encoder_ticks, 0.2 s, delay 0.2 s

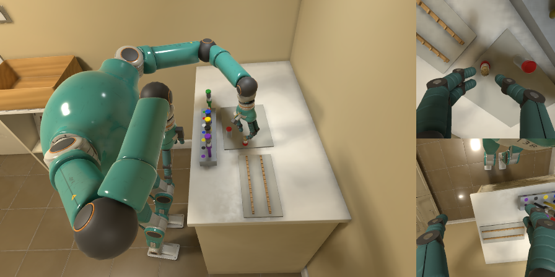R joints 116 72 -66 137 120 -90 3, 278 -142 1079, 0 0 -100, 0 100 0, 126, tips 0 -75 146, 12 74 147, -12 74 147. L joints 83 52 -65 97 82 -90 19, 497 152 887, 1 0 -100, -74 67 -1, 31, tips 0 25 146, 12 -24 147, -12 -24 147. Torso joints 460. Base. Camera 468 -575 1670, -12 65 -75, 99 10 -7
3363,2863,1298,3610,3414,1023,2081,126,0,-75,146,12,74,147,-12,74,147,2990,2639,1313,3147,2980,1028,2263,31,0,25,146,12,-24,147,-12,-24,147,460,0,0,2048

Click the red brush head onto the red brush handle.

3362,2863,1297,3610,3414,1023,2081,126,0,-75,146,12,74,147,-12,74,147,2974,2630,1302,3138,2962,1042,2253,31,0,24,146,12,-24,147,-12,-24,147,460,0,0,2048
